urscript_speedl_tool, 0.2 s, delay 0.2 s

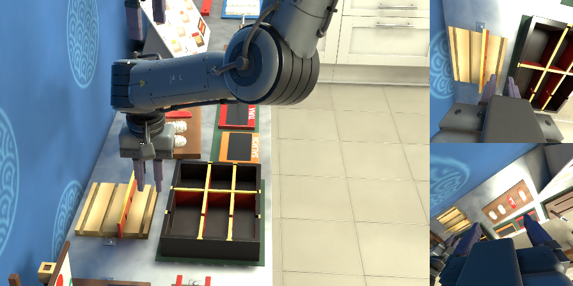R -147 515 1240, 0 100 0, 41 0 91, 94. L -123 699 910, 0 100 0, 100 0 -7, 24. Base. Camera 784, 0 56 83, 100 0 0

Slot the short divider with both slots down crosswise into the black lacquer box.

speedl(in_tool([0.000, 0.000, 0.000, 0.00, 0.00, 0.00]), a=5) # right
rq_move(0) # right
speedl(in_tool([0.003, -0.043, 0.004, 0.00, 0.00, 0.00]), a=5) # left
rq_move(190) # left
set_base([0.000, 0.000, 0.00])
